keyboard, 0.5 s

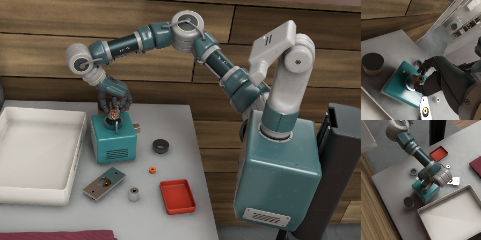R -130 781 1088, 0 100 -1, 94 0 34, 32, tips 15 23 124, 23 70 125, 7 71 125, -10 41 60, -22 40 54. Base. Camera 953, 6 59 80, 99 -11 0

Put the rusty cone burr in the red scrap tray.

> s1 x11 thumb -1 10 0 index 0 -7 0 middle 0 -10 -1 ring 0 0 6 little 0 -1 4
